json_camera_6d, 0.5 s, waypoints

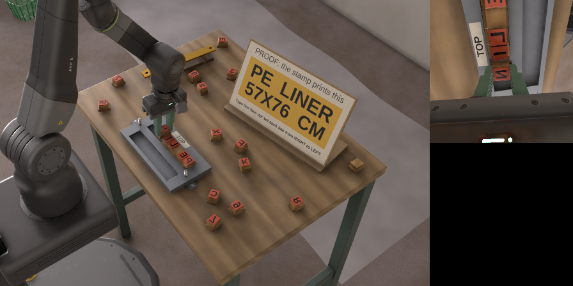R -140 -40 1453, -10 70 70, -80 36 -48, 26. Base. Camera 1114, 0 -66 -75
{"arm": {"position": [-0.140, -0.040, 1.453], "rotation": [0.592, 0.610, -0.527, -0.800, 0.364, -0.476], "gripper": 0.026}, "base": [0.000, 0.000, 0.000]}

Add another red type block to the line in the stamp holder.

{"arm": {"position": [-0.140, -0.026, 1.462], "rotation": [0.592, 0.605, -0.532, -0.806, 0.436, -0.400], "gripper": 0.013}, "base": [0.000, 0.000, 0.000]}
